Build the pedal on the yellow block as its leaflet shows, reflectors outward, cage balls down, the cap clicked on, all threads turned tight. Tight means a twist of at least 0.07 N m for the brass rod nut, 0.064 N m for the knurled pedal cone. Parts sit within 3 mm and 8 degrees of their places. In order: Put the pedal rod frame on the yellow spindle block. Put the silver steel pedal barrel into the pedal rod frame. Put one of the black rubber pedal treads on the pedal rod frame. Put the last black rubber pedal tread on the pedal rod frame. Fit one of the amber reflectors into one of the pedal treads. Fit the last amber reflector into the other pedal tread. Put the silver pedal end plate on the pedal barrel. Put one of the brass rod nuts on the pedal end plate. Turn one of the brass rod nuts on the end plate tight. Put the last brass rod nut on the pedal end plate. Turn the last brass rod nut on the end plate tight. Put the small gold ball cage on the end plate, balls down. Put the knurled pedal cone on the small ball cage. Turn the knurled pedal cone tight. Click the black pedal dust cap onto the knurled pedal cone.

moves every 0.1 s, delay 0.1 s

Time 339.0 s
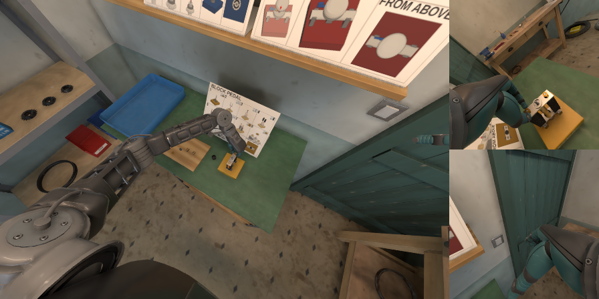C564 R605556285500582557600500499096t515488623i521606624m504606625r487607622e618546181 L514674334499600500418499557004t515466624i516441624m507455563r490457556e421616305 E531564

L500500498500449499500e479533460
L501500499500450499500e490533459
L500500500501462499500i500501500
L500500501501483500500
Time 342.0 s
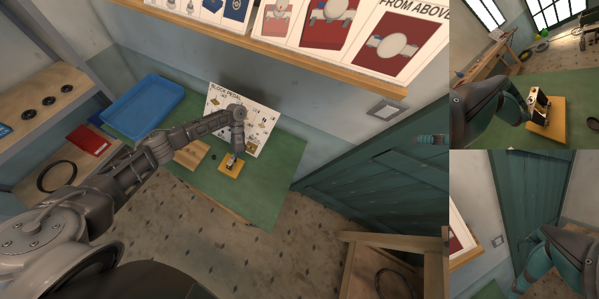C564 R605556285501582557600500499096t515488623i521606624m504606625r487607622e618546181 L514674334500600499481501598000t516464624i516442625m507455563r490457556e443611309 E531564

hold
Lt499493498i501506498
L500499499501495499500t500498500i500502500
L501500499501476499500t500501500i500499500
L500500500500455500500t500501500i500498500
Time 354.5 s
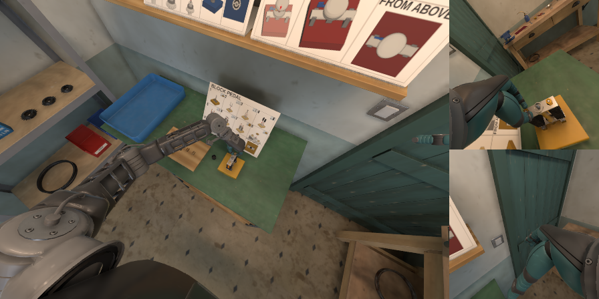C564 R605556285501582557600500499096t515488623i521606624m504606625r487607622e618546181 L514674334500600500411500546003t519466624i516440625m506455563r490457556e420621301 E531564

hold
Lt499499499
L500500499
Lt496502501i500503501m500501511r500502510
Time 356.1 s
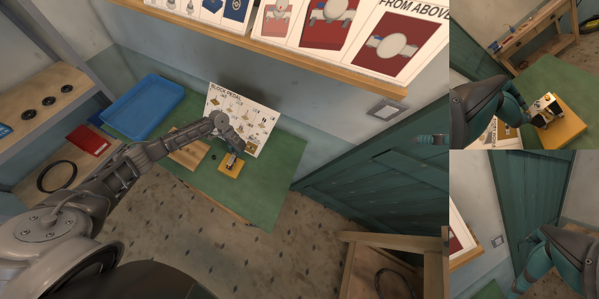C564 R605556285501582557600500499096t515488623i521606624m504606625r487607622e618546181 L515674334500600500416500554001t515467624i516446625m507456569r490459561e422620302 E531564

hold
Lm500500497r500499497
hold
Lm500500497r500499498
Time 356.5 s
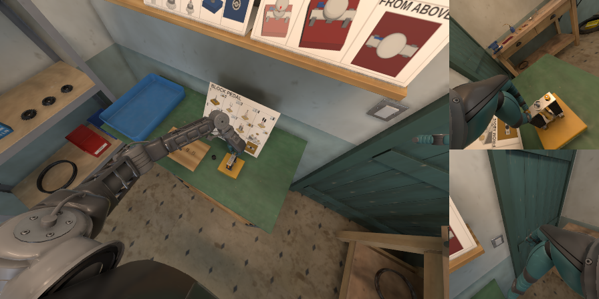C564 R605556285501582557600500499096t515488623i521606624m504606625r487607622e618546181 L515674334500600500416500554001t515467624i516446625m507456565r490458557e422620302 E531564

hold
hold
L499500500500509501500m500499499r500499499
L499500500500517501500
L499499501500519500500
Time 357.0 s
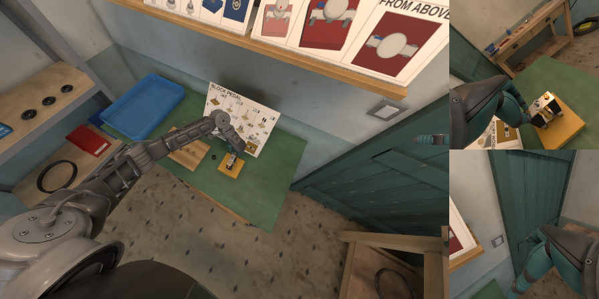C564 R605556285501582557600500499096t515488623i521606624m504606625r487607622e618546181 L514674333500600500421500562001t516467624i516445626m507455563r490458556e423620302 E531564

L499500500500519500500
L499500500500520501500
L499499500500518501500t498488496
L498499500499511501500
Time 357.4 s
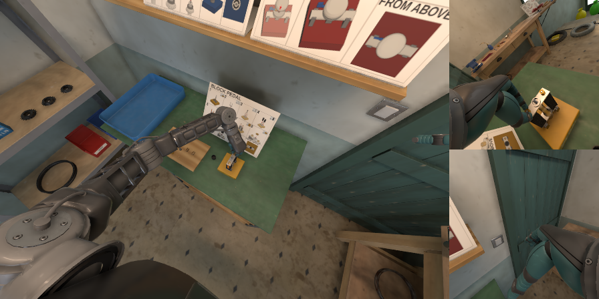C564 R605556285501582557600500499096t515488623i521606624m504606625r487607622e618546181 L515674334500600500444500583002t518466624i516444626m507455563r490457556e432617306 E531564

hold
Lt496489497i503516494
hold
L499500500
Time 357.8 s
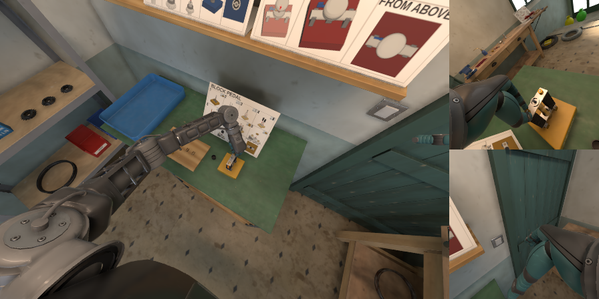C564 R605556285501582557600500499096t515488623i521606624m504606625r487607622e618546181 L514674333500600499447501585002t516466624i516444626m507455563r490457556e433616306 E531564

hold
Lt499494498i501508497
Lt501500500i499500500
Lt500502500i500498500
Lt500504500i500496500
Lt500504500i500496500
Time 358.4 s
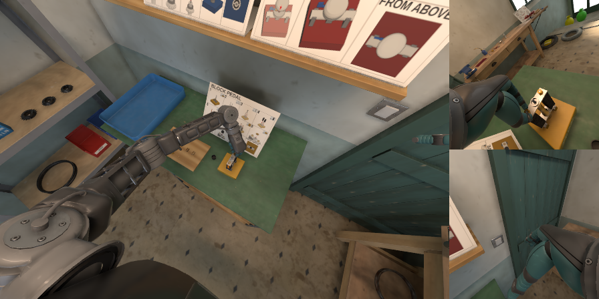C564 R605556285501582557600500499096t515488623i521606624m504606625r487607622e618546181 L514674333499600499447500585006t517469624i516441626m507455563r490457556e433616306 E531564

Lt500502500
Lt499499500i499496500m500500502r500501502
Lm500500504r500501505
Li500499499m500501504r500501506
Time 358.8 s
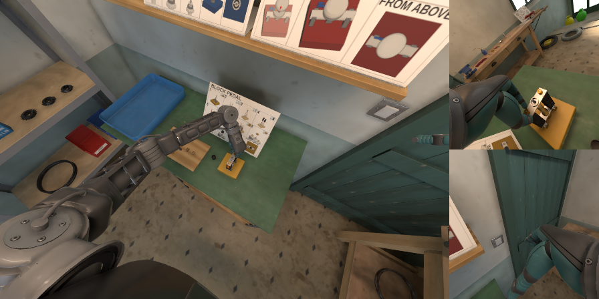C564 R605556285501582557600500499096t515488623i521606624m504606625r487607622e618546181 L514674333499600499447500585009t516470624i515437626m507455565r490458558e433616306 E531564

Lt499499500m500501507r500501506
Lm500500504r500501505
Lm499499504r500501504
Lm499500502
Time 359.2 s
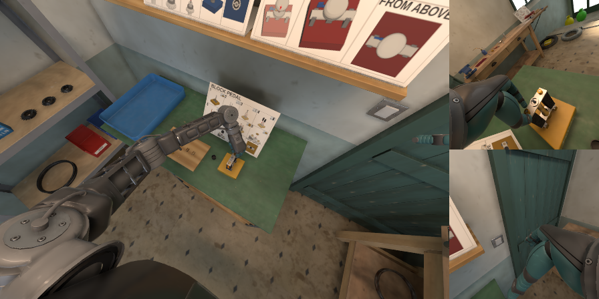C564 R605556285501582557600500499096t515488623i521606624m504606625r487607622e618546181 L514674333499600499447500585008t515469624i516437625m507456570r490459564e433616306 E531564

L500500500501494500500m500500502
L500501500501482499500m500500502
L499501500500474499500m500500502
L499501500500471499500
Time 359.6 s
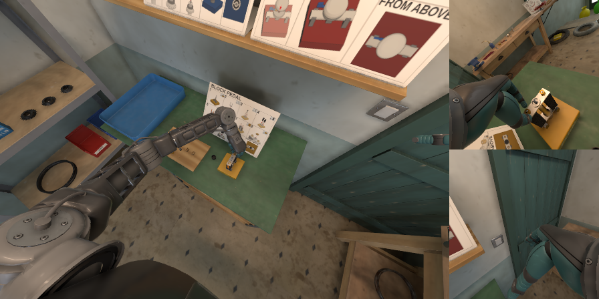C564 R605556285500582557600500499096t515488623i521606624m504606625r487607622e618546181 L514674334500600500429500571008t515469624i516437625m506456573r490460566e427619304 E531564

L500500501501478499500
L500500500500490499500
hold
L500500500500500500500
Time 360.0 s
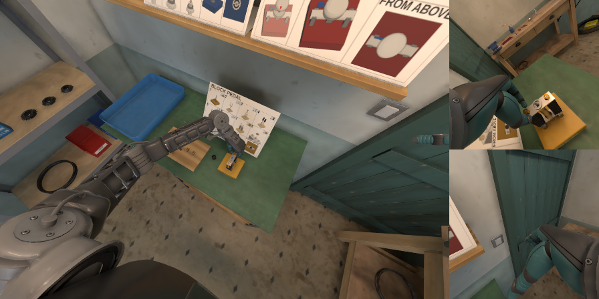C564 R605556285500582557600500499096t515488623i521606624m504606625r487607622e618546181 L514674334501600500416500555008t515469624i516437625m506456574r490460566e422621301 E531564

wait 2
Lt500495500i500504500
hold
Lt500495500i500504500
Li500504500
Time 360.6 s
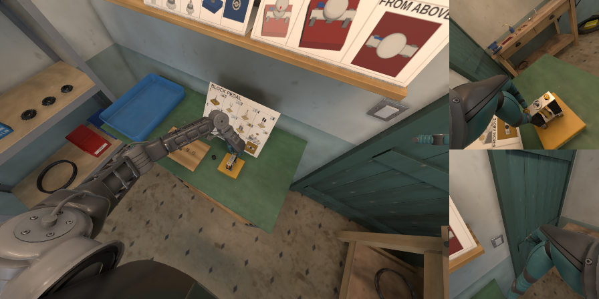C564 R605556285501582557600500499096t515488623i521606624m504606625r487607622e618546181 L514674334500600500416500555003t515466625i516440625m506456574r490460566e422621301 E531564

Lt500500499i500504500
Lt500495499i500503499
Lt501490497i501507497m500500498r500500498
Lt501485495i502512495m500500497r500500497
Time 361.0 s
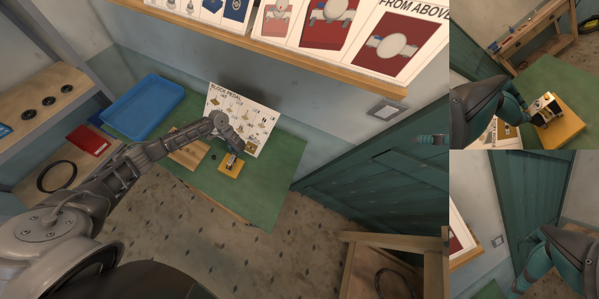C564 R605556285501582557600500499096t515488623i521606624m504606625r487607622e618546181 L514674334500600500417500555000t515464625i516442625m506456574r490460565e422621301 E531564

Lm500500497
Lt501486495m500500497r500500497
Lm500500497r500500497
Lt501487496m500500497
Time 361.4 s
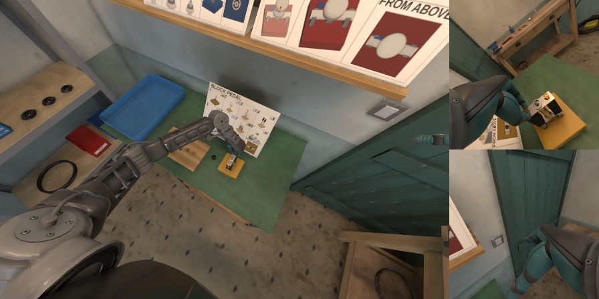C564 R605556285501582557600500499096t515488623i521606624m504606625r487607622e618546181 L514674334501600500417500555000t515463624i516442625m506456570r490460561e422621301 E531564

Lm500500497r500500497
L500500500500504500500
L500500500500512500500i502513495m500500497r500499497
L501500500500518500500
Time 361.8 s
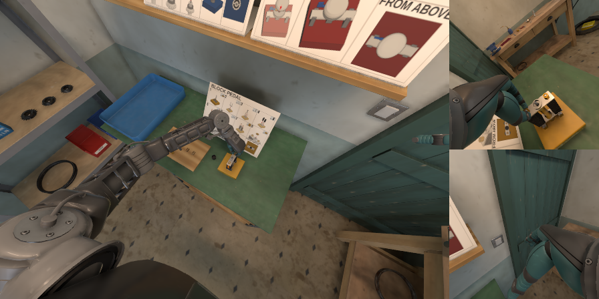C564 R605556285501582557600500499096t515488623i521606624m504606625r487607622e618546181 L514674334501600500419500559000t515463624i516442625m506455567r490460559e422621302 E531564

L500500500500519500500
L500500499500519501500m500500497r500499499
L500501499500519501500
L500500499500515500500
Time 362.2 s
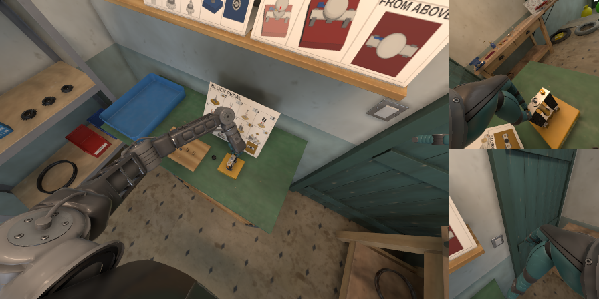C564 R605556285501582557600500499096t515488623i521606624m504606625r487607622e618546181 L514674334501600500442500582000t518464625i516442625m506455563r490458556e431618305 E531564

L499500500500507500500t496486495r499499499
hold
hold
Lt497490497i502510497
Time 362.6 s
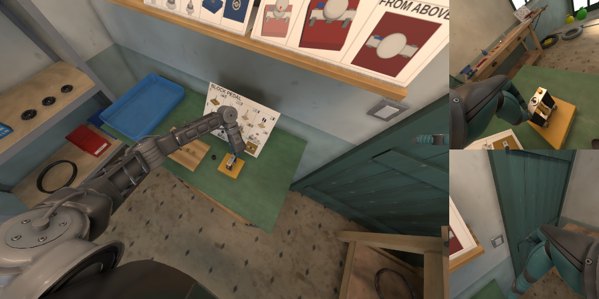C564 R605556285501582557600500499096t515488623i521606624m504606625r487607622e618546181 L514674334501600500447501585000t518464624i516442625m506455563r489457556e433617306 E531564

Lt499497499i501503499
Lt500501500i500499500
Lt500503500i499497500
Lt500503500i499497500
hold
Lt500503500i500499500m500500502r500501502
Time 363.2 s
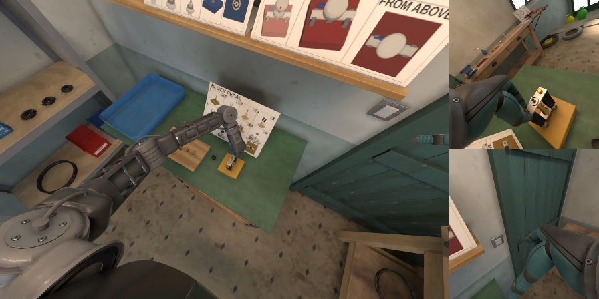C564 R605556285501582557600500499096t515488623i521606624m504606625r487607622e618546181 L514674334501600500447500585005t518467625i515439625m506455563r489457556e433617306 E531564

Lt498502500r501501505
Li500499500m500501507r501501505
Lt498500500m500501504r500501505
Lm500502505r500501505
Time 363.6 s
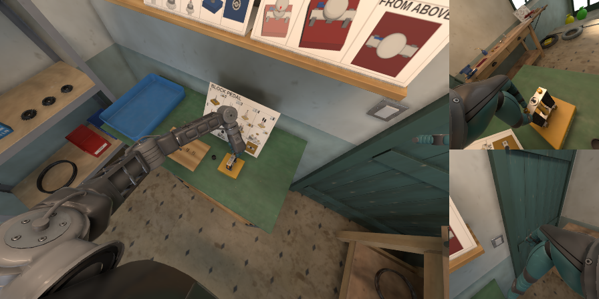C564 R605556285501582557600500499096t515488623i521606624m504606625r487607622e618546181 L514674334501600500447500585007t516469625i515437625m507457568r490458561e433617306 E531564

Lt499500500m500501504r500501505
hold
L500500499500499500500m500500502
L500500499500489500500m500499502
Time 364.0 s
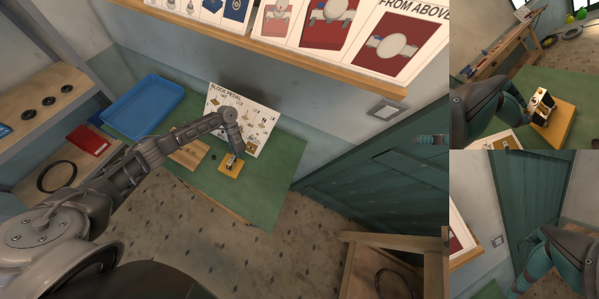C564 R605556285501582557600500499096t515488623i521606624m504606625r487607622e618546181 L514674334501600500447500585007t515469625i515437625m507458572r490460566e433617305 E531564

L500501500500478500500
L499501500500474500500
L500500500500475500500m500499501
L500500500500484500500
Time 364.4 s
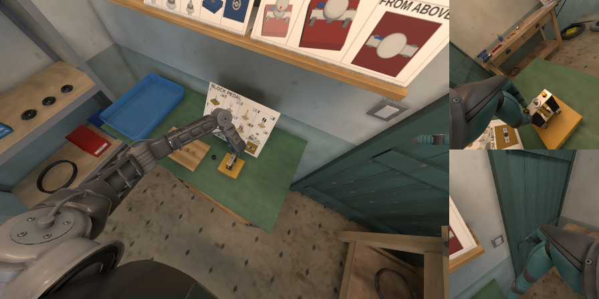C564 R605556285500582557600500499096t515488623i521606624m504606625r487607622e618546181 L514674334500600500421500561007t515469625i515437625m507457573r490459566e424620302 E531564

hold
hold
Lt499494500i500505500
L500500500
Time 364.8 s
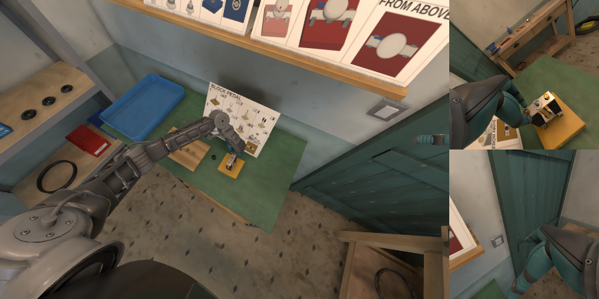C564 R605556285500582557600500499096t515488623i521606624m504606625r487607622e618546181 L514674334500600500418500557007t515469625i515437625m507456574r490459566e422621301 E531564

Lt500494500i501505500
Lt500499499i500505500
Lt501495499i501504499
Lt501489496i501509496m500500498r500500498
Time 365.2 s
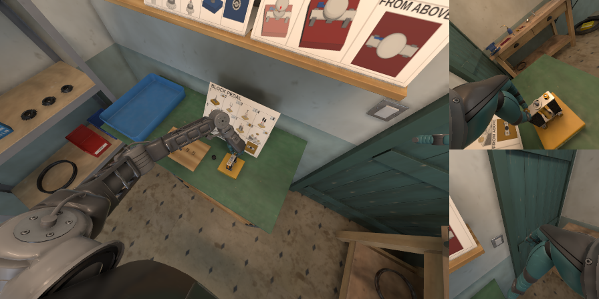C564 R605556285501582557600500499096t515488623i521606624m504606625r487607622e618546181 L514674334500600500418500557001t515465625i516442626m507456574r490459566e422621301 E531564

Lt501483494i502513494m500500497r500500497
Lt501483494i502514495m500500497
Lt501485495m500500497r500500497
Lm500500497r500500497
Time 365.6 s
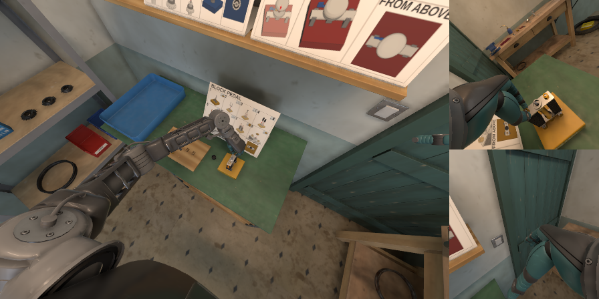C564 R605556285501582557600500499096t515488623i521606624m504606625r487607622e618546181 L514674334500600500418500557000t515463624i516442625m507456571r490459563e422621301 E531564

Lm500500497
Lm500500497r500500497
hold
L500500500500501500500m500500497r500499497
L500500500500508500500
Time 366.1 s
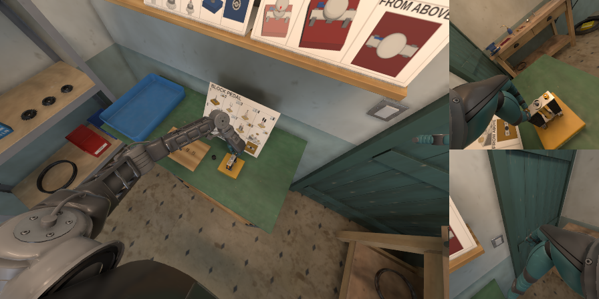C564 R605556285501582557600500499096t515488623i521606624m504606625r487607622e618546181 L514674334500600500418500557000t515463624i516442626m507456567r490459559e423621302 E531564

L500500499500516500500m500500497r500499498
L501500499500520500500
L501500499500521500500
L500501499500520501500i503515494m500499499r500499499
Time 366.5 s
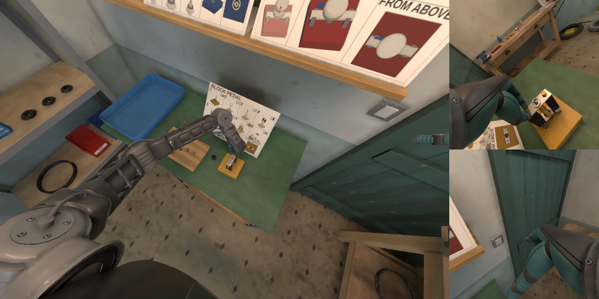C564 R605556285501582557600500499096t515488623i521606624m504606625r487607622e618546181 L514674334501600500434500575000t517463624i516442626m507456564r490458556e429618304 E531564

L499501499500519501500
L499501499499512501500t496485495
hold
hold
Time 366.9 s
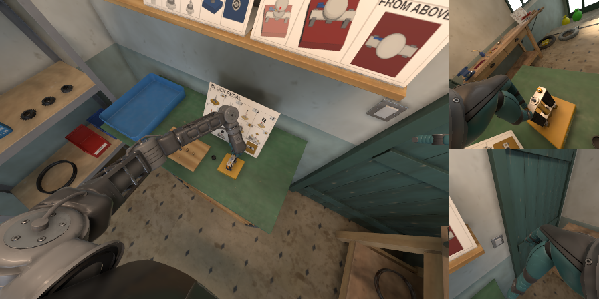C564 R605556285501582557600500499096t515488623i521606624m504606625r487607622e618546181 L514674334500600500451500587001t520464625i516441626m507455563r490457556e434617306 E531564

L499501499500500500500t494486495
hold
hold
Lt493486494i503517493
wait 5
Lt493485495
hold
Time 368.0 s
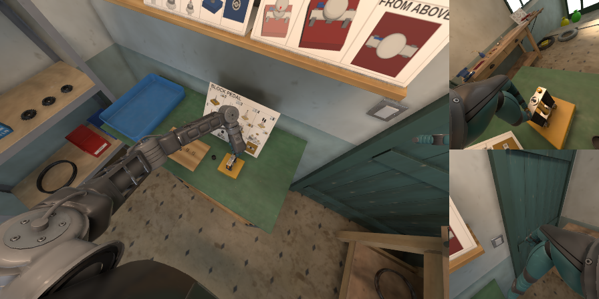C564 R605556285501582557600500499096t515488623i521606624m504606625r487607622e618546181 L514674334501600500451501587001t517464624i516441626m507455563r490457556e434617306 E531564

hold
Lt501494498i502509497
L498500499t509503501i500498501
Lt508510503i499492502
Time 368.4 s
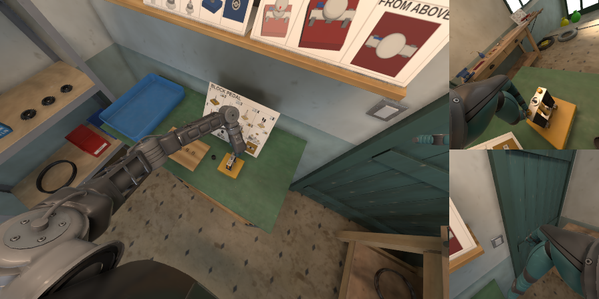C564 R605555285501582557600500499096t515488623i521606624m504606625r487607622e618546181 L515674333501600500451501587000t508457622i517446624m507455563r490457556e435617306 E531564

Lt508510502i498491501
hold
Lt507504501
Lt504501500
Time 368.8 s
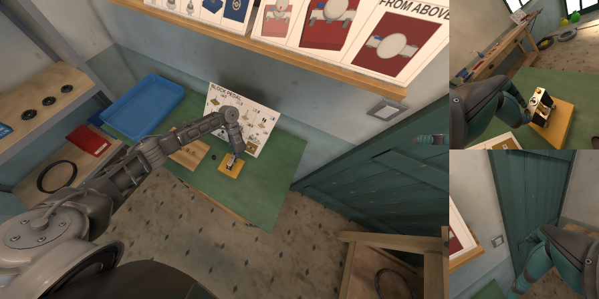C564 R605556285500582557600500499096t515488623i521606624m504606625r487607622e618546181 L514674333500600500452500587008t516468624i515437625m507455563r490457556e434617306 E531564

hold
hold
hold
L500494500
L500487500
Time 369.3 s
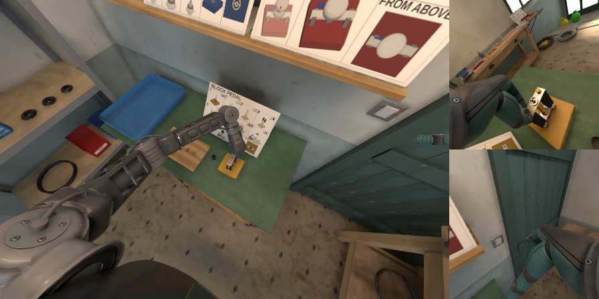C564 R605556285501582557600500499096t515488623i521606624m504606625r487607622e618546181 L514674333500600500451500587009t518469624i515436625m507455563r490457556e434617306 E531564

L500483501t499499500
L500485501t498500500m500502503r500502504
L500491500m500501503r500503506
Lt498500500i500501500m499501507r500502508
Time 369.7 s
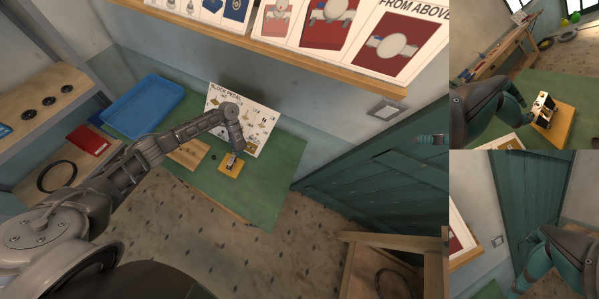C564 R605556285500582557600500499096t515488623i521606624m504606625r487607622e618546181 L514668334500600500451500587008t517469624i515436625m507455564r490458556e433615307 E531564

hold
Lr500500504
Lm500500502
Lt499505501i499494501m500500502
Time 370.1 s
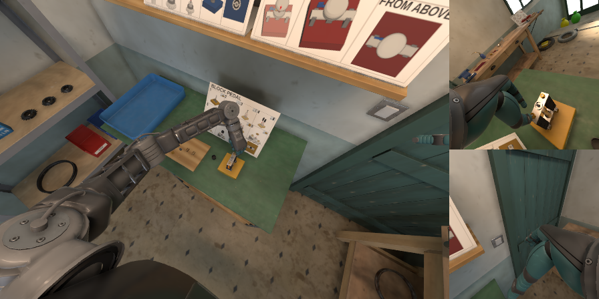C564 R605556285501582557600500499096t515488623i521606624m504606625r487607622e618546181 L514667333500600500451500587007t515469624i515437625m506457570r490460565e433615307 E531564

Lt499518503i499480503m500500502
Lt500532501i499467500m500500502
Lt500535498i500467497m500500502
Lt501526496i501478496m500500502
